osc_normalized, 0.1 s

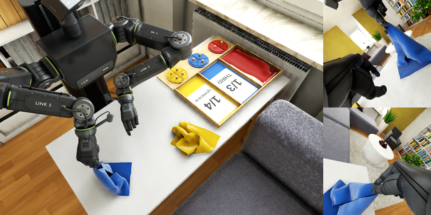R 503 -240 188, 7 -5 -100, 76 -64 9, 0, tips 8 38 105, 15 42 105, 5 38 53, -9 36 47, -18 35 42. L 437 -66 108, 39 -23 -89, -76 47 -46, 13, tips 13 -21 104, 13 -57 105, 5 -36 62, -8 -33 55, -18 -33 50. Base. Camera 896 -265 926, -45 37 -81, 69 73 -5

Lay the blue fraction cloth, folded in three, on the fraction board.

[0.000, 0.000, 0.000, 0.000, 0.000, 0.000, 1.00, 0.000, 0.000, 0.000, 0.000, 0.000, 0.000, 0.000, 0.000, 0.000, 0.000, 0.000, 0.000, 0.000, 0.000, 0.000, 0.018, -0.055, -0.026, -0.021, -0.030, 0.008, 0.60, 0.000, 0.000, 0.000, 0.000, 0.000, 0.000, 0.000, 0.000, 0.000, 0.000, 0.000, 0.000, 0.000, 0.000, 0.000, 0.000, 0.000, 0.000]
